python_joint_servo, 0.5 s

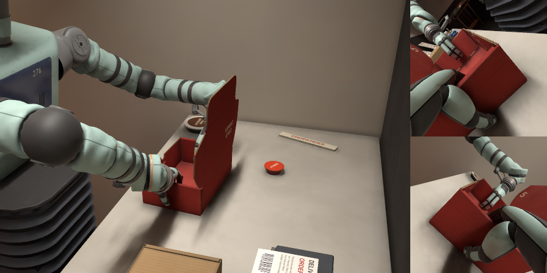R joints 99 37 -112 102 71 0 16, 424 63 830, 2 25 -97, 8 96 25, 30, tips 13 19 104, 17 61 105, 4 62 105. L joints 29 53 -17 94 126 -102 -39, 444 270 814, 0 -6 -100, 6 100 -6, 43, tips 12 -11 105, 18 -67 105, 3 -67 105. Torso joints 215. Base. Camera 783 -838 1467, -26 86 -44, 96 29 0
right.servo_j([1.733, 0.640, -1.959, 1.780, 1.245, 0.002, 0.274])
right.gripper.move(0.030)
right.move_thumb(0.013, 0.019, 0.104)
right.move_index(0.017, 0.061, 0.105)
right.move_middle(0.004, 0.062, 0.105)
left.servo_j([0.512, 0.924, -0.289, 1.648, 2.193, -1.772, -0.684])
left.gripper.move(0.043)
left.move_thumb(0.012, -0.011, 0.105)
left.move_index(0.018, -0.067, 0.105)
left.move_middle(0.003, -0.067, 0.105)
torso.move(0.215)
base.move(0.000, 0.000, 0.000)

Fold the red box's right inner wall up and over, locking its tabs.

right.servo_j([1.730, 0.633, -1.975, 1.766, 1.235, 0.032, 0.267])
right.gripper.move(0.022)
right.move_thumb(0.013, 0.023, 0.104)
right.move_index(0.018, 0.057, 0.105)
right.move_middle(0.004, 0.058, 0.104)
left.servo_j([0.506, 0.911, -0.287, 1.627, 2.194, -1.772, -0.708])
left.move_thumb(0.010, -0.012, 0.105)
left.move_index(0.018, -0.066, 0.105)
